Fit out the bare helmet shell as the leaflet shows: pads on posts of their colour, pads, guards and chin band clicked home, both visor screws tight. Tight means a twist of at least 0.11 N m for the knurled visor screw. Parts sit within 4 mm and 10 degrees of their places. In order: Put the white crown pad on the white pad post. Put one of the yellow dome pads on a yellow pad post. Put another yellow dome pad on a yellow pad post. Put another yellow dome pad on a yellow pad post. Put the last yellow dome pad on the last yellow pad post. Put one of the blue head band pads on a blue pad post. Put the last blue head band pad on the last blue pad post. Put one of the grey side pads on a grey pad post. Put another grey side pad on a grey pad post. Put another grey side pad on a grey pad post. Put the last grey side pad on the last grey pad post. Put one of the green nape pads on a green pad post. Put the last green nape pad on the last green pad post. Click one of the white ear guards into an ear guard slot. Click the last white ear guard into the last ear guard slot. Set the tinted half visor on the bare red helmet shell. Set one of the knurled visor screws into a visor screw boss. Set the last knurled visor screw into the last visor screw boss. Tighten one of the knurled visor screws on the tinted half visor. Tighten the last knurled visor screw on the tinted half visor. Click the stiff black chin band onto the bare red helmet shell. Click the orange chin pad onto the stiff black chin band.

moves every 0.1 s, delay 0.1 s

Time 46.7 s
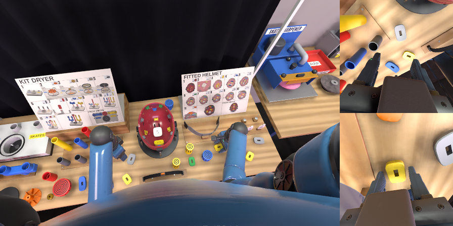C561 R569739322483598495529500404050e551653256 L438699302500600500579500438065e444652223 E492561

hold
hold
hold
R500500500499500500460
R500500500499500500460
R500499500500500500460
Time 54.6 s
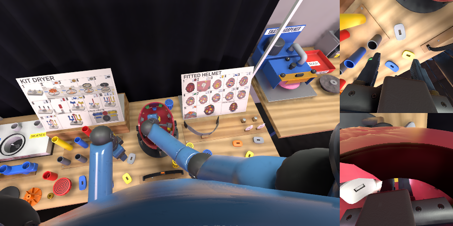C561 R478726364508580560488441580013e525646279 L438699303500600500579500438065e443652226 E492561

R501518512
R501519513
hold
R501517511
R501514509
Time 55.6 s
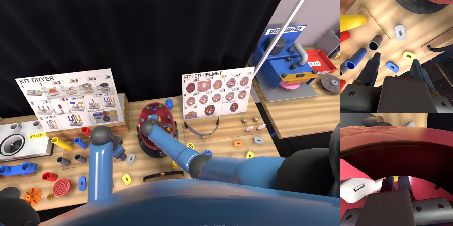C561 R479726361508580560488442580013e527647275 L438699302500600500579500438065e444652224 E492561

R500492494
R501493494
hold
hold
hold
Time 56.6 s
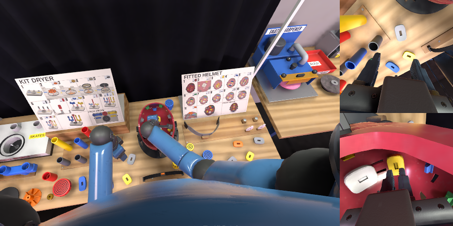C561 R479721356508580559486442580013e530648271 L438699302500600500579500438065e444652223 E492561

R506478459495488497540
R513471457496486496540
R518463460497485496540
R525457471497487495526
R533454483499491495500
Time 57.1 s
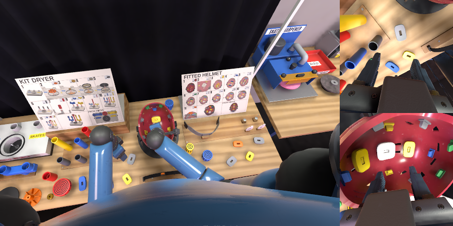C561 R485705336499584554463450578060e546653255 L438699302500600500579500438065e444652224 E492561

R541456496500496495500
R547461507501501494500
R553470515501507493500
R558479519500511492500
R561488520499514492500
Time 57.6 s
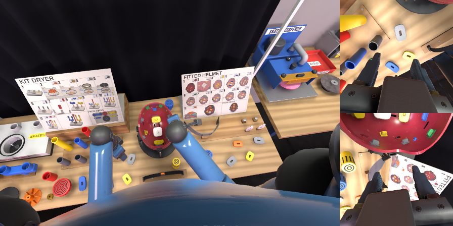C561 R510684337508584554458454578065e555652246 L438699302500600500579500438065e444652224 E492561

R563495519499517492500
R564502516498519492500
R565508512497519493500
R565513508496519493500
R564517504495520493500
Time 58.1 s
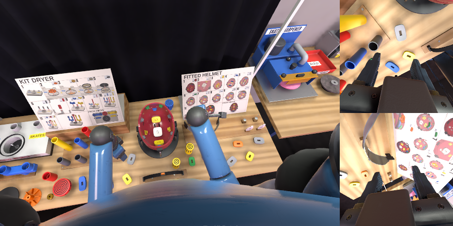C561 R545684345535584543480462590065e552653247 L438699302500600500579500438065e444652224 E492561

R562520498494520494500
R562522493494520494500
R559525488493519495500
R557527483492519495500
R554528478492519496500
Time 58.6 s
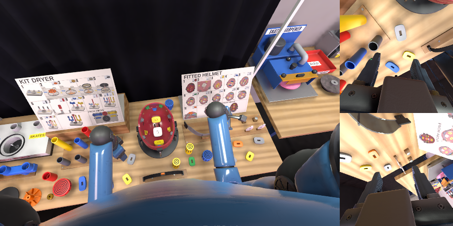C561 R578696341554583516511475596065e550653252 L438699302500600500579500438065e444652223 E492561

R552530473492518496500
R548531469491518497500
R543532465491517498500
R537533462491516498500
R531531462492514499500
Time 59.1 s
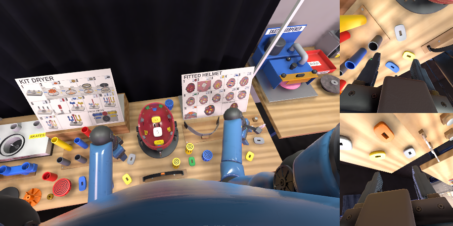C561 R604713325557580483541490591065e551653258 L438699302500600500579500438065e444652223 E492561

R523528465493512500500
R516524470494510500500
R511520478496507500500
R506516485497504500500
R503508492498502500500
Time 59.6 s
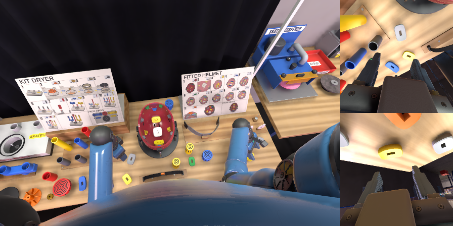C561 R613727309552577464557499582065e553652261 L438699302500600500579500438065e444652224 E492561

R501502498
hold
hold
R500510500500499499500
R500520500
R499520500500499500500
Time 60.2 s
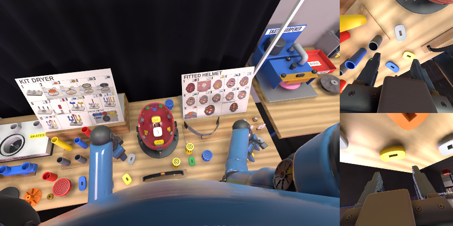C561 R614730308553576463558500582065e554652263 L438699302500600500579500438065e444652224 E492561

R499516500
R500509500
hold
hold
hold
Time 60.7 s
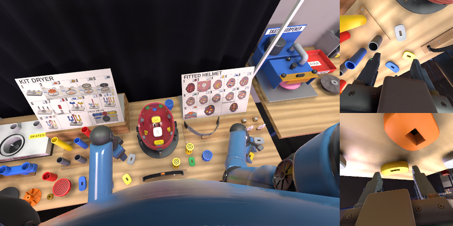C561 R614737308553576463557500582065e555652266 L438699302500600500579500438065e444652223 E492561

hold
hold
R501500499
hold
hold
hold
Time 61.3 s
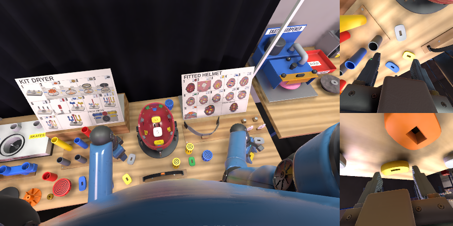C561 R614737307553576464557500582065e555652266 L438699302500600500579500438065e444652224 E492561

R499499500500500500460
R500499500500500500460
R500500500500500500460
R500500500500500500460
R500500500500500500490
R500500500500500500490
R498495501501500501490
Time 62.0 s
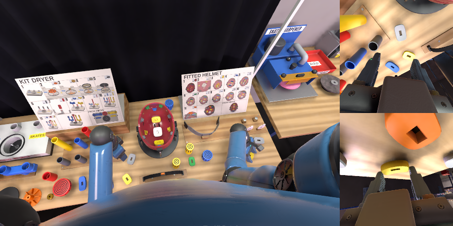C561 R614737308553576463557500582053e555652266 L438699302500600500579500438065e444652224 E492561

R496486503501499501500
R486480508503497503500
R471480516507495506500
R459480522511493509500
R451479525513492511500
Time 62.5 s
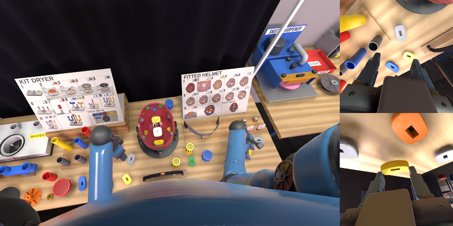C561 R607730312550581471553498585053e552652259 L438699302500600500579500438065e444652223 E492561

R446478525513491512500
R444478522512491513500
R443477519512492515500
R443476517511492516500
R442476514509492515500
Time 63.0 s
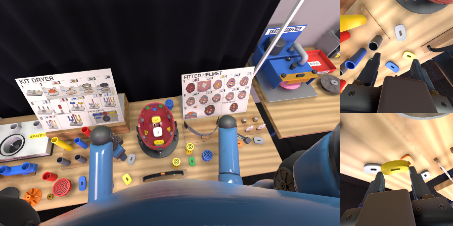C561 R578717324533594498541487590053e549653246 L438699302500600500579500438065e444652224 E492561

R441476511508493516500
R440476509507493516500
R439476506505492516500
R438478504504492517500
R438480503502492517500
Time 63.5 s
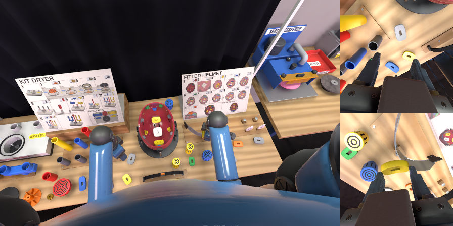C561 R545704330504599515531484594053e551652241 L438699302500600500579500438065e444652224 E492561

R437484502500492516500
R436489503499491514500
R436496506497491512500
R438505509495491509500
R440514513495491506500
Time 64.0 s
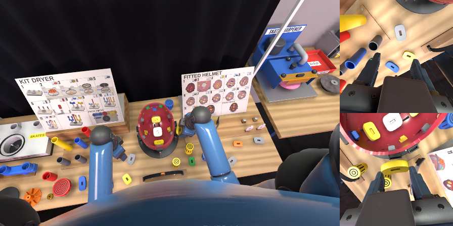C561 R510696331475596513519491598053e551653249 L438699302500600500579500438065e444652224 E492561

R444522516496490503500
R450528516497489499500
R457532515498489496500
R465533513500489495500
R473532510501489495500
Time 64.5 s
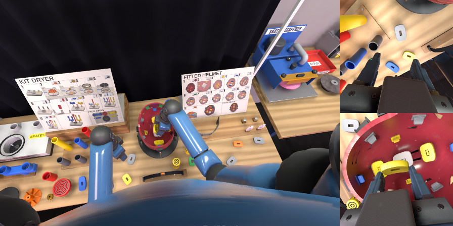C561 R482709338472596500499499600053e539650270 L438699302500600500579500438065e444652223 E492561

R481528506501491496500
R489523504501495497500
R494515502501497499500
hold
hold
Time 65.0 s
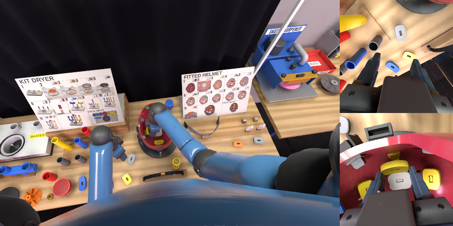C561 R472723342479598498485498599053e530646280 L438699302500600500579500438065e444652223 E492561

hold
hold
R497504499
R494508499
R493508499
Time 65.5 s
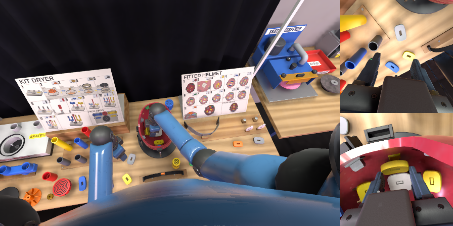C561 R471724342478598498485498599053e530646280 L438699302500600500579500438065e444652224 E492561

R494505499
R496502499
hold
hold
hold
R498503499
